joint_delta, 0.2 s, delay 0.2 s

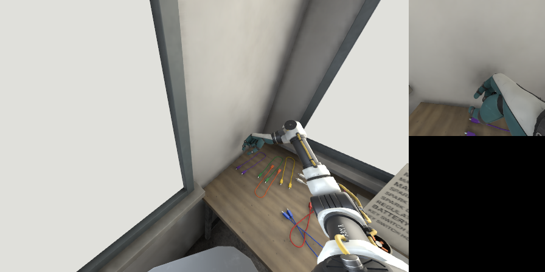R joints 27 47 79 94 -81 -11, 507 -366 151, -14 63 -77, 94 33 10, 10, tips 15 29 125, 16 65 126, 6 43 74, -10 40 66, -22 39 60. Torso joints 372. Base. Camera 87 -27 664, 74 -20 -64, -25 -97 0

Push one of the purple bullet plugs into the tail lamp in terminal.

R488504513495483483499t500500500i500500500m500500499l500500500
